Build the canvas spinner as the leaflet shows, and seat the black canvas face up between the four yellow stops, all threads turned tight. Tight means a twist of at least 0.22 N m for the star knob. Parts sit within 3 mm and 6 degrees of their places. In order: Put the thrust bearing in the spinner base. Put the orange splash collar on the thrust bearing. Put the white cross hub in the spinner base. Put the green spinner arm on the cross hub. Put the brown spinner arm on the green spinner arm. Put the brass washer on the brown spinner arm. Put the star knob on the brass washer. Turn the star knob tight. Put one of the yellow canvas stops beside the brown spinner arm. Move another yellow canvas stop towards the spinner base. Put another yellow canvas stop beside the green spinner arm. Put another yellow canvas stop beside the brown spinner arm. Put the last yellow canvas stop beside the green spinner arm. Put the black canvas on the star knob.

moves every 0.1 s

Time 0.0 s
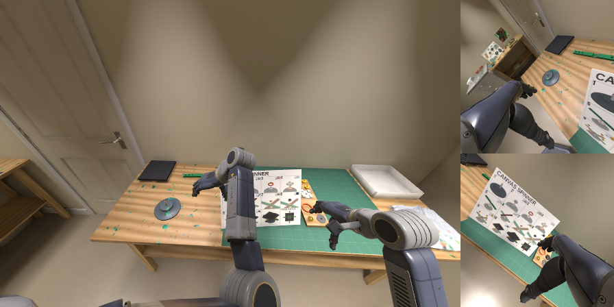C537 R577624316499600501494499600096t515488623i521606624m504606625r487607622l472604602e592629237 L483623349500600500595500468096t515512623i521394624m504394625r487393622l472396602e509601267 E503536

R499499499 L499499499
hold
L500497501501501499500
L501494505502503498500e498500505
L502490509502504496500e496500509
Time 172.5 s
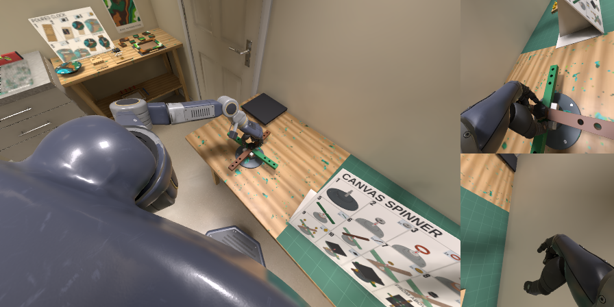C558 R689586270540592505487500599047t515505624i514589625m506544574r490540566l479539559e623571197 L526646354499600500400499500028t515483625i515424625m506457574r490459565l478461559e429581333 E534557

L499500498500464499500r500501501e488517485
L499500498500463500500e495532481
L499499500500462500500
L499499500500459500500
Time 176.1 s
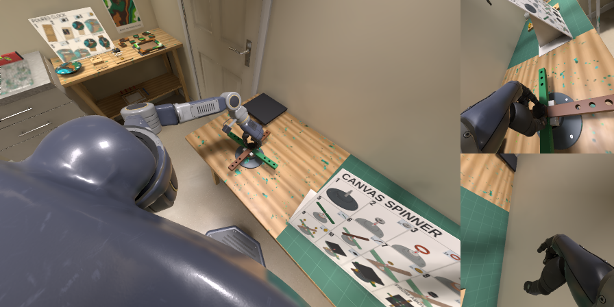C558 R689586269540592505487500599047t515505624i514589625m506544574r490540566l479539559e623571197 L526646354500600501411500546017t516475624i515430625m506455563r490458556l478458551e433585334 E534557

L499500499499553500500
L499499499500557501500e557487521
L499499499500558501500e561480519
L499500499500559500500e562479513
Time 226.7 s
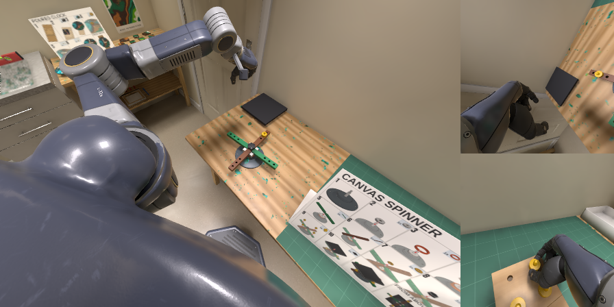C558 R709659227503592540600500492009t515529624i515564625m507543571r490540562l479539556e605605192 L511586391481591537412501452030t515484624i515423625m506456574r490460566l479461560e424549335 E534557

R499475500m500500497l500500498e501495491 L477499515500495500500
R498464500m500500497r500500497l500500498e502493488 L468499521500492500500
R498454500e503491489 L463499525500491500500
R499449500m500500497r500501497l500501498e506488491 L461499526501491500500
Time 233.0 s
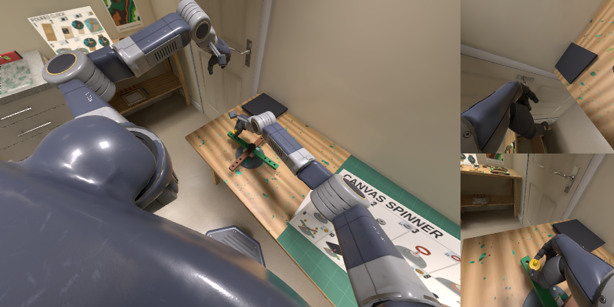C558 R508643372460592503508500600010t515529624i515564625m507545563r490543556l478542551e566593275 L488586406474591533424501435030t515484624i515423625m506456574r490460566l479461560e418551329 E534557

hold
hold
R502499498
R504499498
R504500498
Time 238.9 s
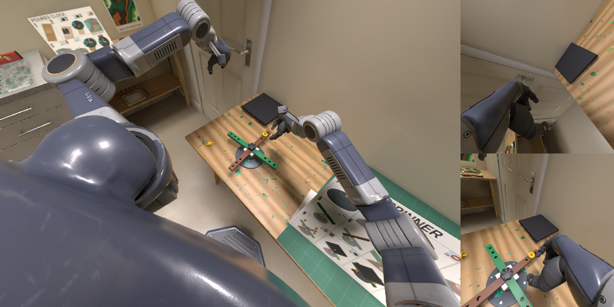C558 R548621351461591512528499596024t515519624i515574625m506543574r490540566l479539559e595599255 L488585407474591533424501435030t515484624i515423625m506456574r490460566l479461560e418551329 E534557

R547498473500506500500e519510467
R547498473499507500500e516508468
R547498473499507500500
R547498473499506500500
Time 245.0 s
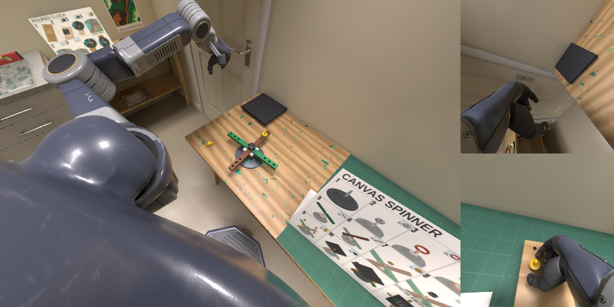C558 R691660230484592534591500542024t515520624i515574626m506543574r490540566l479539559e600608188 L488585407473591533424501435030t515484624i515423625m506456574r490460566l479461560e418551330 E534557

hold
Rt500505500i500494500
R499499500
Ri500494500
Rt500504500i500494500
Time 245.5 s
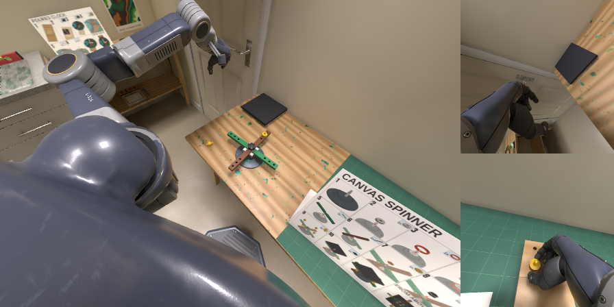C558 R691660230484593534591500542016t515524624i515568626m506543574r490540566l479539559e600608188 L488585407473591533424501435030t515484624i515423625m506456574r490460566l479461560e418551330 E534557

Rt500504500i500494500
Rt500504500i500494500
Rt500504500i500499499
Rt500503499i501494498
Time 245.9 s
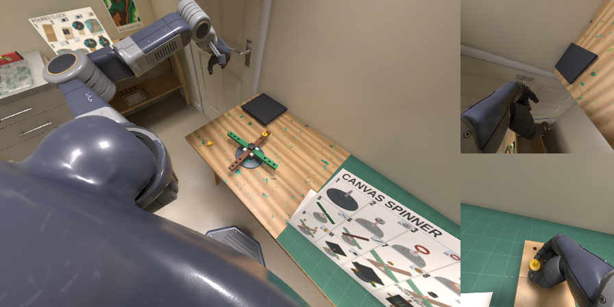C558 R691660230484593534591500542012t515527625i515565626m506543574r490540566l479539559e600608188 L488585407473591533424501435030t515484624i515423625m506456574r490460566l479461560e417551330 E534557

Rt501510497i502486496m500500498r500500498l500500499
Rt501517495i503480494m500500497r500500497l500500497
R499495499t502520494i503478493m500500497l501500497
R499487499m500500497r500500497
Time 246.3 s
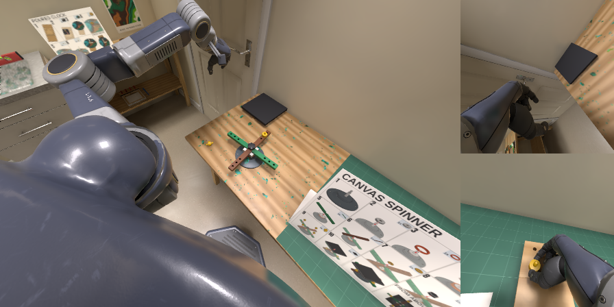C558 R690659230484592534591500542010t515528624i515563626m506543571r490540563l479539557e600608188 L488585407473591533424501435030t515484624i515423625m506456574r490460566l479461560e417551330 E534557

R499476499m500500497r500500497l501501498
R499465499m500500497l500500498e502492490
R499456499m500500497r500500497l500500498e505489488
R499449499m500500497l500500498e507487490
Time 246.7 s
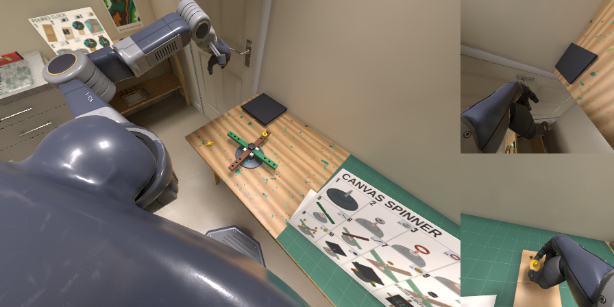C558 R691642230484593534591500542010t515527624i515562626m507544568r490540560l479539554e600605184 L488585407473591533424501435030t515484624i515423625m506456574r490460566l479461560e418551330 E534557

R499447500m500500497r500501497l500501498e509485491
R499446500e511482492
R498447501m500500497l500501498e512481493
R497446501m500501498r499501498e512479494
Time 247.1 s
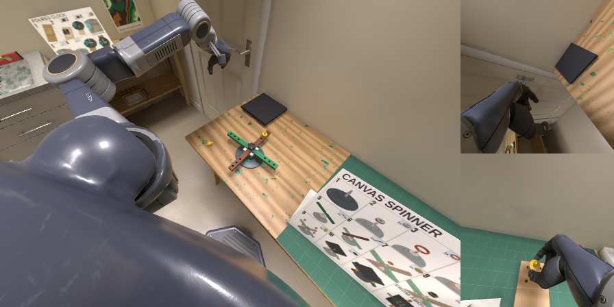C558 R690622230484593534591500542010t515527624i515562626m507544565r490541558l479540552e604598180 L488585407473591533424501435030t515484624i515423625m506456574r490460566l479461560e418551330 E534557

R491449505500499500500e510481495
R482454512500497500500e507486496
R473463519501497500500m500501499r500502499l500501500e502495497
R465474524501496500500e498503499
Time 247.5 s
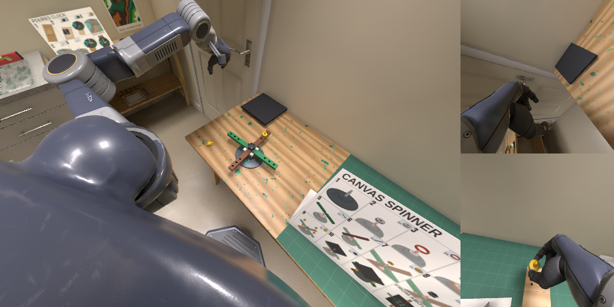C558 R681600237483593534589499545011t515527624i515562626m507545563r490543556l478541551e607592177 L488585407473591533424501435030t515484624i515423625m506456574r490460566l479461560e418551330 E534557

R459485528500495501500e496507501
R457491530500495501500e495509502
R457493530500496500500e495510504
R457493530500495500500e497508505
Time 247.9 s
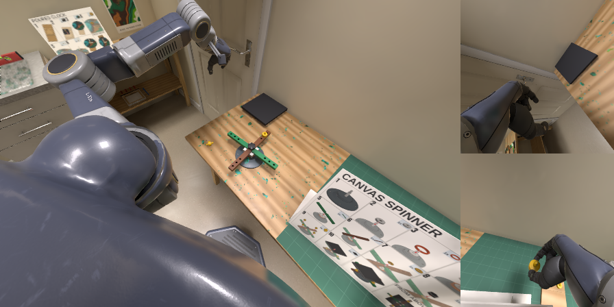C558 R663596250481593532586499551011t515527624i515562626m507545563r490543556l478542551e604597178 L488585407473591533424501435030t515484624i515423625m506456574r490460566l479461560e418551330 E534557

R457493530501495501500e499506506
R457493530501495501500e502504509
R457493530500495501500e504503510
R457493530500495500500e506501511
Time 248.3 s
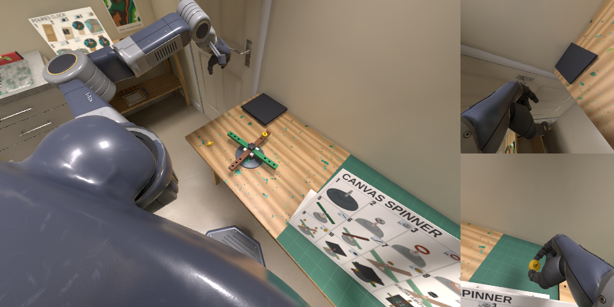C558 R644593264479593531582500557011t515527624i515562626m507545563r490543556l478542551e605599181 L488585407473591533424501435030t515484624i515423625m506456574r490460566l479461560e418551330 E534557

R457493530500495500500e508499513
R457493530500495501500e510497516
R458493530500496501500e512495519
R457493530500496500500e513494521
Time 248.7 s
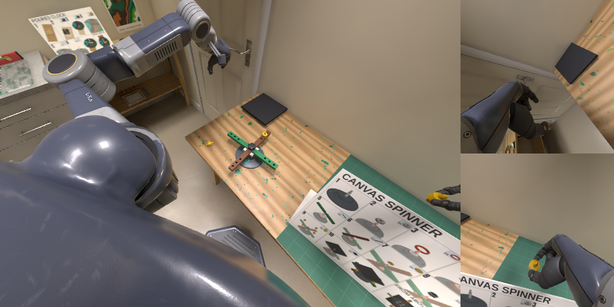C558 R625591278476593529578500562011t515527624i515562626m507545563r490543556l478542551e609598188 L488585407473591533424501435030t515484624i515423625m506456574r490460566l479461560e418551330 E534557

R457493530501495500500e514492524
R458493529501495500500
R457493529500495501500
R457493530500495501500
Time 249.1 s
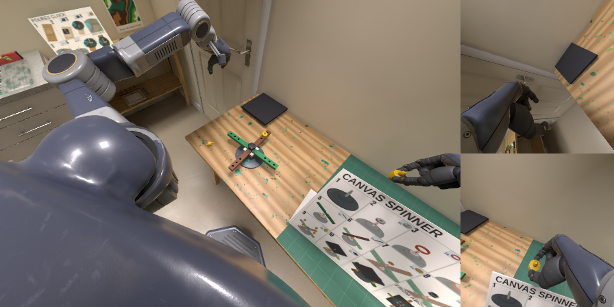C558 R606587291474592528573500568011t515527624i515562626m507545563r490543556l478542551e615593200 L488585407473591533424501435030t515484624i515423625m506456574r490460566l479461560e418551330 E534557

R457493530500495500500e512484539
R458493529500496500500e510482541
R458493529501496500500e505484544
R457492529501495500500e501483547
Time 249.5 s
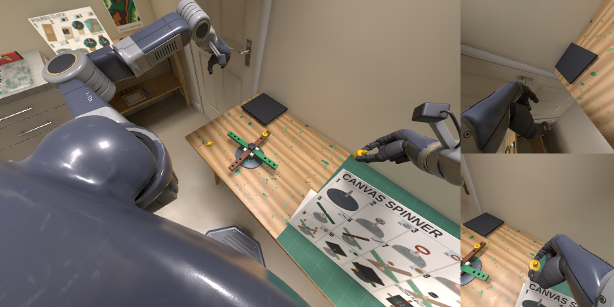C558 R587585305472593526568500573011t515527624i515562626m507545563r490543556l478542551e620586219 L488585407473591533424501435030t515484624i515423625m506456574r490460566l479461560e418551330 E534557

R457493529500495500500e498483547
R458493529500496500500e493483548
R458493529501496500500e489485546
R457493529501495501500e484485545
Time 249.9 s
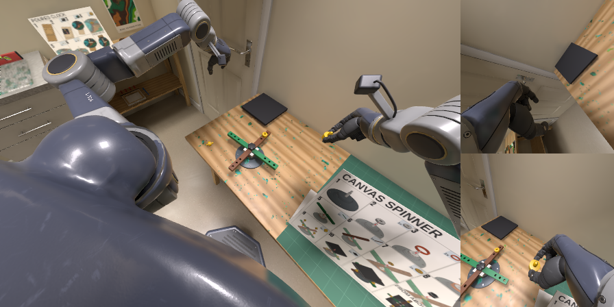C558 R568582319471593524563500577011t515527624i515562626m507545563r490543556l478542551e617578240 L488586407473591533424501435030t515484624i515423625m506456574r490460566l479461560e418551330 E534557

R458494529501495501500e482485542
R459497528501496500500e479487539
R463507525500496500500e478495532
R469520521500497500500e482506521
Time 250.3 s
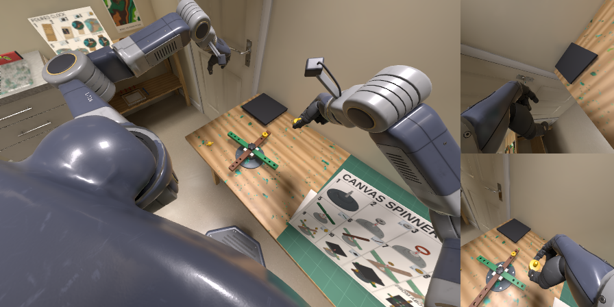C558 R550583331469593521558500582011t515527624i515562626m507545563r490543556l478542551e608573257 L488586407473591533424501435030t515484624i515423625m506456574r490460566l479461560e418551329 E534557

R479532514501498500500e488516508
R489539507e495521497
R496543501
R500544498
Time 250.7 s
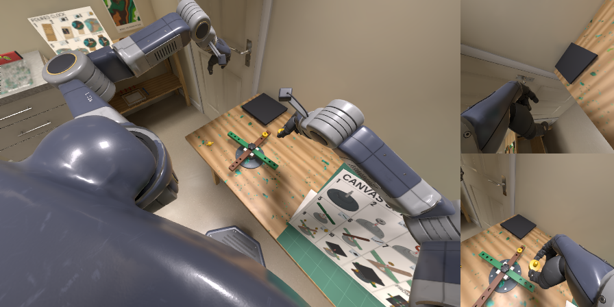C558 R545601335469593521557500582011t515527624i515562626m507545563r490543556l478542551e605581258 L488585407473591533424501435030t515484624i515423625m506456574r490460566l479461560e418551330 E534557

R501543498
R501543498e499522485
R500544499e499520486
R500544499e497521486
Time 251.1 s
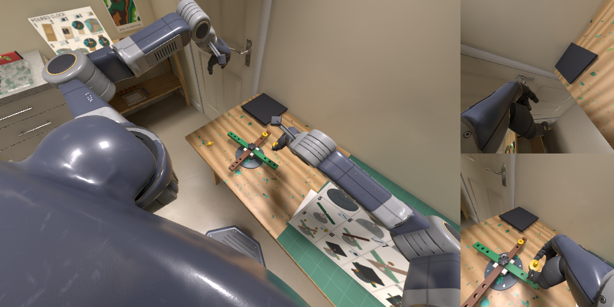C558 R546621335469593522557500582011t515527624i515562626m507545563r490543556l478542551e604592251 L488585407474591533424501435030t515484624i515423625m506456574r490460566l479461560e418551330 E534557

R501543498e496520486
R501542498e495519486
R500539498e494517488
R500532498e495513491
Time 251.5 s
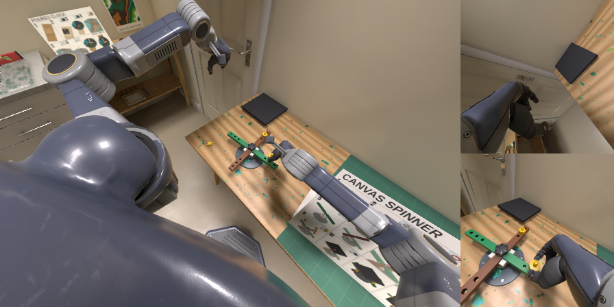C558 R545639335469593522557500582011t515527624i515562626m507545563r490543556l478542551e602601245 L488586407473591533424501435030t515484624i515423625m506456574r490460566l479461560e418551330 E534557

R501520499
R501508499
hold
R500499498
hold
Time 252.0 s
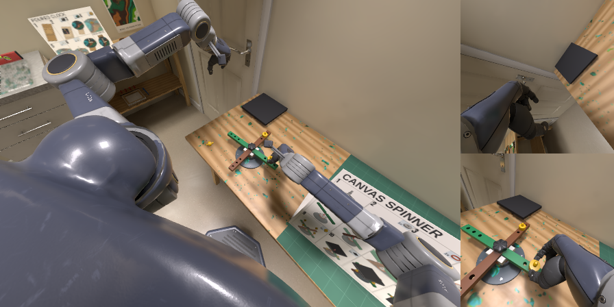C558 R546643335469593522557500582011t515527624i515562626m507545563r490543556l478542551e601603244 L488585407473591533424501435030t515484624i515423625m506456574r490460566l479461560e418551330 E534557

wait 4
R501499498
hold
hold
hold
R501500500
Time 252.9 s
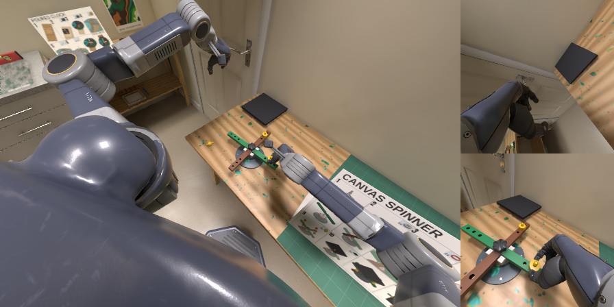C558 R546643335469593522557500582011t515527624i515562626m507545563r490543556l478542551e601603244 L488585407473591533424501435030t515484624i515423625m506456574r490460566l479461560e418551330 E534557

R502500500
R502501500
R501502499t501521494i503481493
R500502498
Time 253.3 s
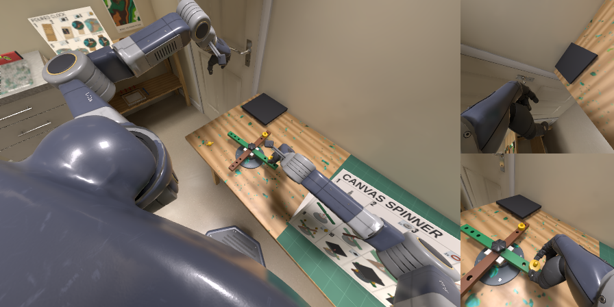C558 R546644335469593522557500582011t515528624i515562626m507545563r490543556l478542551e601603243 L488586407473591533424501435030t515484624i515423625m506456574r490460566l479461560e418551330 E534557

R500503499
R500503499
R500503499
hold
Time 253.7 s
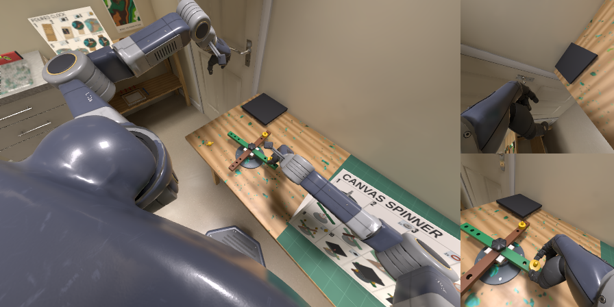C558 R546645335469593522557500582011t515528624i515562626m507545563r490543556l478542551e600604243 L488585407473591533424501435030t515484624i515423625m506456574r490460566l479461560e418551330 E534557

hold
hold
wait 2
R500503498
R500507498
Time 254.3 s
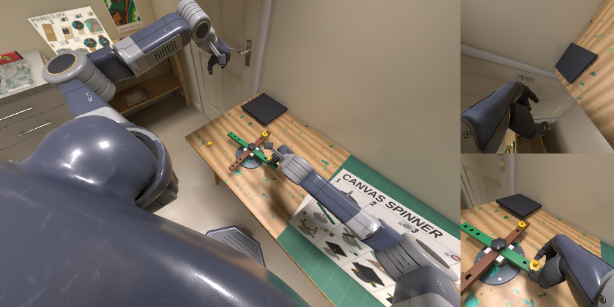C558 R546646335469593522557500582011t515528624i515562626m507545563r490543556l478542551e600604243 L488586407473591533424501435030t515484624i515423625m506456574r490460566l479461560e418551330 E534557

R500505499
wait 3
R500500498
hold
hold
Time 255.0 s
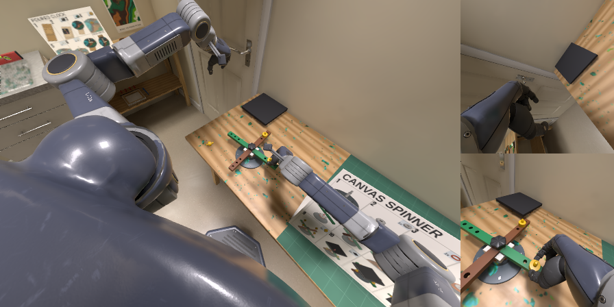C558 R546648335469593522557500582011t515528624i515563626m507545563r490543556l478542551e600605242 L488585407473591533424501435030t515484624i515423625m506456574r490460566l479461560e418551330 E534557

R500499499
Rt501516495i502485495
Rt501505499i501495499
Rt500499500i500501500
Rt500498500i500502500
Rt500497500i500503500
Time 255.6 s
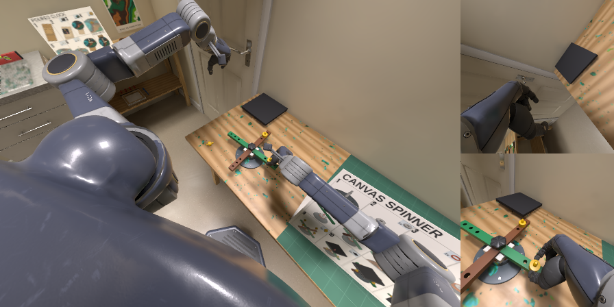C558 R546648335469593522557500582015t515526624i515565626m507545563r490543556l478542551e600605243 L488586407473591533424501435030t515484624i515423625m506456574r490460566l479461560e418551330 E534557

Rt500496500i500504500
Rt500492500i500509500m500499505r500498504l501498502
Rt500495500m500499506l501497503
Rm500500506r500498507l500498505
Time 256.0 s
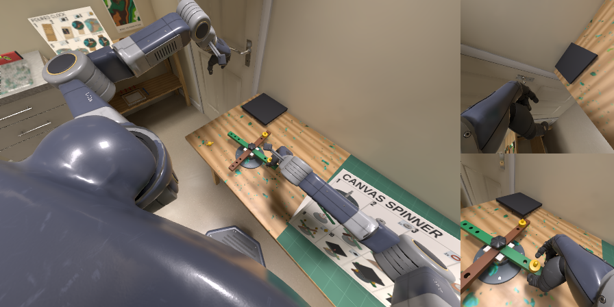C558 R546648335469593522557500582025t515519624i515574626m507544568r490541559l479539554e600605243 L488586407473591533424501435030t515484624i515423625m506456574r490460566l479461560e418551330 E534557

Rm500500506r500500504l500499504
Ri500500499m500499505r500500502
Rt500501500m500499504r500500502l501500502
Rr500500502
Rr500500502l501500502
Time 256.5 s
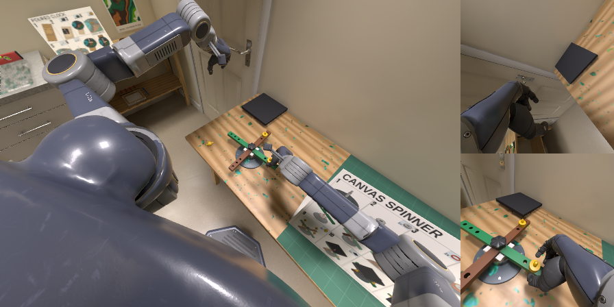C558 R546648335469593522557500582024t515520624i515574625m507543574r490541564l479539558e600605243 L488586407473591533424501435030t515484624i515423625m506456574r490460566l479461560e418551330 E534557

R500497499r500500502
R500489498
R500478498r500499501l500500501e506490506
R501464499e508483511
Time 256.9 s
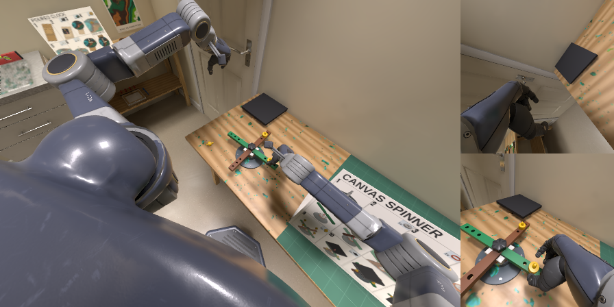C558 R546644335469592522557500582024t515520624i515574625m507543574r490541565l479539559e601603244 L488586407473591533424501435030t515484624i515423625m506456574r490460566l479461560e418551330 E534557

R500452499e508479514
R500447499e507477516
R500447499e506476517
R500446499e505475517
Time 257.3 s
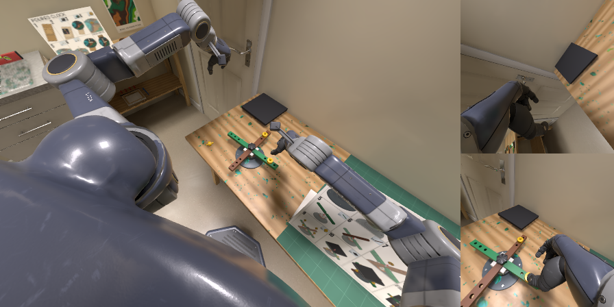C558 R546621335469592522557500582024t515520624i515574625m507543574r490540566l479539560e604593250 L488586407473591533424501435030t515484624i515423625m506456574r490460566l479461560e418551330 E534557

R501446499e504473517
R500446498e502471517
R501446498e501471516
R505448495e503471511
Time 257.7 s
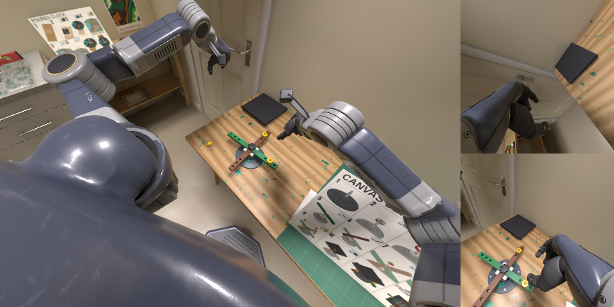C558 R546597335469592522557500582024t515520624i515574625m507543574r490540566l479539560e605580258 L488586407473591533424501435030t515484624i515423625m506456574r490460566l479461560e418551330 E534557

R513452489500502500500e506474504
R525464480500505500500e512484492
R535478472500507500500e518495479
R541492468500508501500e520504469
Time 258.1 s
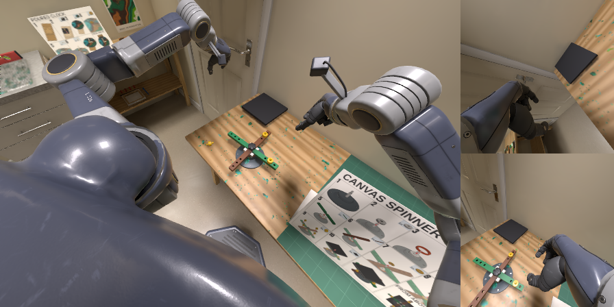C558 R554581329470593523561500579024t515520624i515574625m507543574r490540566l479539560e611573254 L488586407474591533424501435030t515484624i515423625m506456574r490460566l479461560e418551329 E534557

R543502467500508501500e520511462
R543506467500508500500e518514458
R542506467500508499500
R542506467499508500500
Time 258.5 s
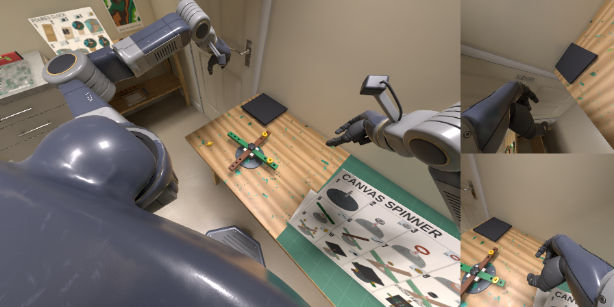C558 R575582313474592528572499570024t515520624i515574625m507543574r490540566l479539560e618579236 L488586407474591533424501435030t515484624i515423625m506456574r490460566l479461560e417551330 E534557

R542506467499508500500
R542506467500509500500e505514453
R542506466500509500500e501513453
R542506466500508500500e496515455
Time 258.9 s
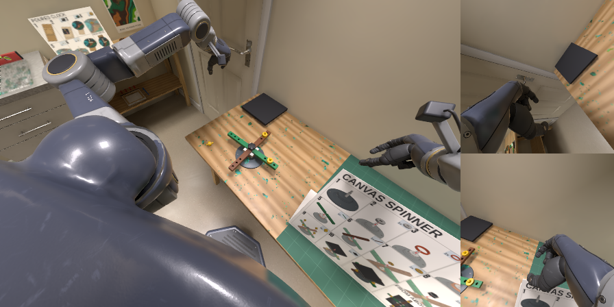C558 R594585299477592531580500560024t515520624i515574625m507543574r490540566l479539560e620586215 L488586407474591533424501435030t515484624i515423625m506456574r490460566l479461560e418551330 E534557

R542506467500508500500e492515457
R542506467500508500500e489514459
R542506468500508500500e487513463
R542506467499509500500e486511467
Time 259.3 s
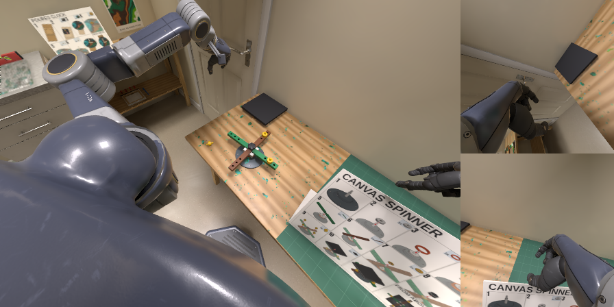C558 R613588285481592534587500549024t515520624i515574625m507543574r490540566l479539560e615592197 L488585407473591533424501435030t515484624i515423625m506456574r490460566l479461560e418551330 E534557

R542505467499509499500e486509471
R542506467500508499500e484510474
R542506467500508500500e485509477
R541506468500509500500e487506481
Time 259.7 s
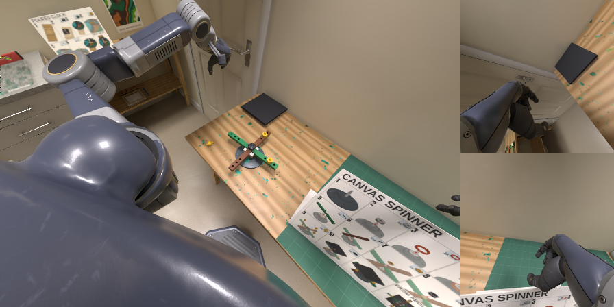C558 R632591271485592536593500538024t515520624i515574625m507543574r490540566l479539560e608597185 L488585407473591533424501435030t515484624i515423625m506456574r490460566l479461560e418551330 E534557

R541506468500509500500e489504485
R542506468500508499500e490503486
R542506467500508499500e492501488
R541505467500509500500e494500490
